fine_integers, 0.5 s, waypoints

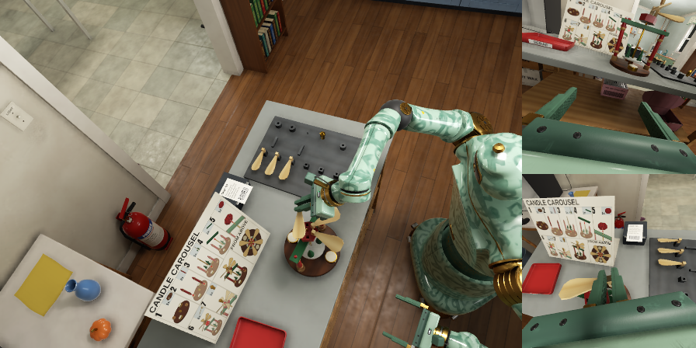R 680 4 293, 74 -9 -67, -10 -99 2, 10. L 432 289 17, 87 -47 -17, -47 -88 4, 110. Base. Camera 598 398 1263, 18 -46 -87, -98 1 -20
68047,390,29306,28155,-1304,12485,995,43232,28888,1669,21120,-4982,17680,11000,0,0,0

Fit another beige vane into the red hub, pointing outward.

67181,8043,27159,28607,-309,12767,0,43218,28869,1689,21114,-4993,17678,11000,-5,-7,0
